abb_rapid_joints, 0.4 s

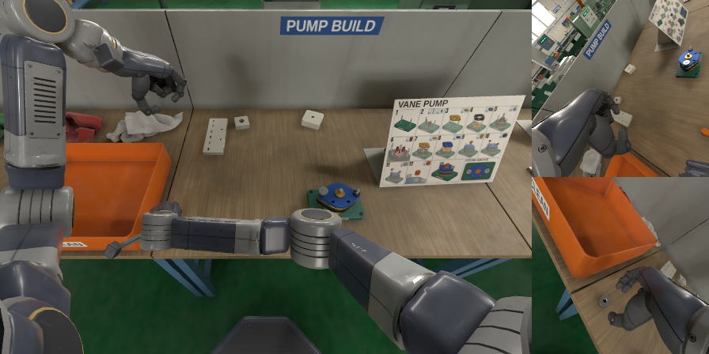R joints -35 52 -66 56 14 -65 63, 395 279 67, 1 0 -100, 87 50 1, 47, tips 15 16 124, 24 77 125, 6 78 125, -10 40 66, -21 39 59. L joints 36 69 -33 87 64 -104 -13, 543 218 382, 0 -1 -100, -77 64 -1, 17, tips 17 -24 107, 17 -70 108, 6 -44 75, -10 -40 66, -21 -39 59. Torso joints 654. Base. Head 0 53. Camera 108 2 707, 60 0 -80, 0 -100 0
T_ROB_R: MoveAbsJ [-34.7,52.4,-66.1,55.6,13.6,-65.2,62.5], vmax, fine, tool0;
T_ROB_R: g_MoveTo 46.8;
T_ROB_R: Set_thumb [14.9,15.8,124.3];
T_ROB_R: Set_index [23.6,77.5,125.2];
T_ROB_R: Set_middle [6.2,77.8,125.0];
T_ROB_R: Set_ring [-9.8,40.1,65.9];
T_ROB_R: Set_little [-21.5,39.5,59.3];
T_ROB_L: MoveAbsJ [36.2,69.2,-32.6,86.8,63.6,-103.8,-12.8], vmax, fine, tool0;
T_ROB_L: g_MoveTo 17.2;
T_ROB_L: Set_thumb [16.8,-24.4,106.7];
T_ROB_L: Set_index [17.0,-69.6,108.0];
T_ROB_L: Set_middle [5.7,-43.6,74.6];
T_ROB_L: Set_ring [-9.8,-40.3,66.0];
T_ROB_L: Set_little [-21.4,-38.9,59.5];
Set_torso [654.1];
Set_base [0.0,0.0,0.0];
Set_head [0.0,53.0];

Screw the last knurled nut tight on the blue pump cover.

T_ROB_R: MoveAbsJ [-37.2,51.9,-65.5,49.9,13.5,-60.9,63.0], vmax, fine, tool0;
T_ROB_R: g_MoveTo 20.7;
T_ROB_R: Set_thumb [16.0,30.9,121.8];
T_ROB_R: Set_index [23.1,71.0,124.2];
T_ROB_R: Set_middle [6.2,71.3,123.5];
T_ROB_R: Set_ring [-9.8,40.2,64.9];
T_ROB_R: Set_little [-21.3,39.5,59.3];
T_ROB_L: g_MoveTo 17.1;
T_ROB_L: Set_thumb [16.8,-24.5,106.7];
T_ROB_L: Set_index [17.0,-69.5,107.9];
T_ROB_L: Set_middle [5.6,-43.7,74.8];
T_ROB_L: Set_ring [-9.8,-39.9,65.4];
T_ROB_L: Set_little [-21.0,-39.0,58.7];
Set_base [-0.2,0.1,0.0];
